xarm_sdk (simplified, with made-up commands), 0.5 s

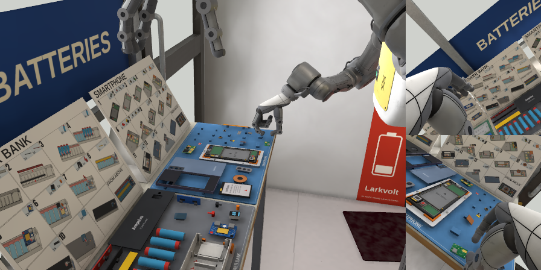R 419 -197 889, -1 17 -99, 99 15 2, 8, tips 17 34 122, 18 68 124, 7 47 80, -11 43 71. L 483 505 1346, 0 0 -100, -100 0 0, 104, tips 9 10 133, 25 -112 135, 6 -113 135, -11 -113 131. Base. Camera 299 1016 1464, 25 -87 -43, -96 -27 -1
right.set_servo_cartesian([419.2, -196.8, 889.4, 179.0, -9.9, 98.8])
right.set_gripper_position(63)
right.move_thumb(16.9, 33.7, 121.9)
right.move_index(18.2, 68.5, 123.6)
right.move_middle(7.0, 46.6, 80.4)
right.move_ring(-10.8, 43.5, 71.5)
left.set_servo_cartesian([483.1, 505.4, 1345.8, 179.9, -0.1, -90.0])
left.set_gripper_position(850)
left.move_thumb(8.8, 9.9, 133.1)
left.move_index(24.9, -112.5, 134.8)
left.move_middle(6.5, -112.6, 135.3)
left.move_ring(-11.4, -113.3, 131.3)
base.move(0.0, 0.0, 0.0)

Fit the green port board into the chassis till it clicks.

right.set_servo_cartesian([415.9, -179.2, 869.5, 178.5, -9.8, 101.2])
right.set_gripper_position(62)
right.move_thumb(16.7, 33.7, 121.8)
right.move_index(18.1, 68.7, 123.5)
right.move_middle(7.0, 46.7, 80.6)
right.move_ring(-10.7, 43.5, 71.6)
left.set_servo_cartesian([483.1, 505.7, 1345.6, 179.9, -0.1, -90.0])
base.move(0.0, 0.1, 0.0)
